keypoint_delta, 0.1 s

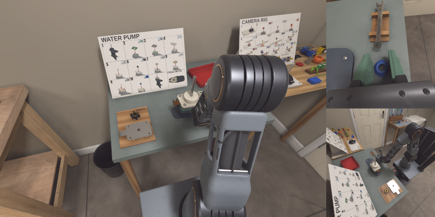R 296 565 440, 79 50 34, 40 0 -92, 30. Base. Head -14 49. Camera 590, 0 75 66, 100 0 0

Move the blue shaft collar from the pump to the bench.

R501500500489502520507502480
